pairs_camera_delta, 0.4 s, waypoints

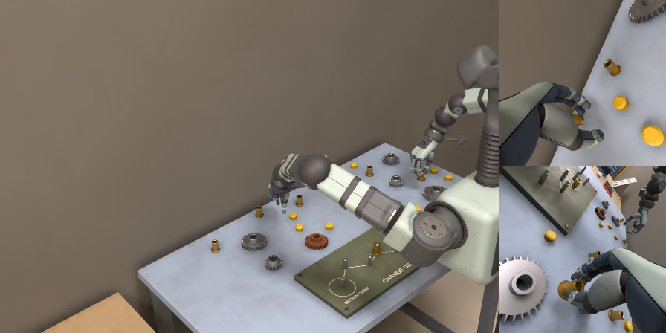R 572 20 2083, 6 85 52, -87 30 -40, 13, tips 13 24 104, 20 50 105, 5 50 105, -8 34 49. L 102 124 1977, 7 85 52, 23 49 -84, 34, tips 12 -16 105, 20 -62 105, 6 -63 105, -8 -34 55. Base. Camera 1209, -6 -85 -52

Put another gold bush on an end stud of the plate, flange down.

R: position x=-19 y=+43 z=-88 rotation rx=-1.6 ry=-14.9 rz=-9.0 grip=-12 thumb thumb_x=+2 thumb_y=+10 thumb_z=-3 index index_x=-1 index_y=-6 index_z=-2 middle middle_x=+0 middle_y=-5 middle_z=-2 ring ring_x=+0 ring_y=+2 ring_z=-2 | L: position x=-61 y=-14 z=+43 rotation rx=-0.7 ry=-12.0 rz=-7.2 grip=+1 thumb thumb_x=+0 thumb_y=+0 thumb_z=+0 index index_x=+0 index_y=+0 index_z=+0 middle middle_x=+0 middle_y=+0 middle_z=+0 ring ring_x=+0 ring_y=+0 ring_z=+0 | base forward=+0 left=+0 turn_left=+0.0
